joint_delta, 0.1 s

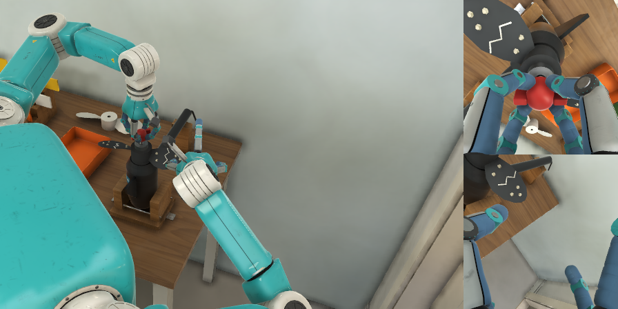R joints 63 26 -43 129 -135 80 -50, 395 49 1106, 46 69 -56, 83 -56 0, 86, tips 0 -50 123, 96 0 109, 0 49 123, -96 0 109. L joints 77 69 -53 126 -78 100 -65, 356 245 1063, 0 2 -100, -77 -64 -1, 21, tips 0 16 123, 17 0 123, 0 -18 123, -18 0 122. Torso joints 459. Base. Camera -68 -611 1877, 48 56 -67, 81 -57 10

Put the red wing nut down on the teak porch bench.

R500500500500500500500501t500500500i501500499m500500500r499500499 L500501501499502500507485t500478487i471500480m500530480r529500481
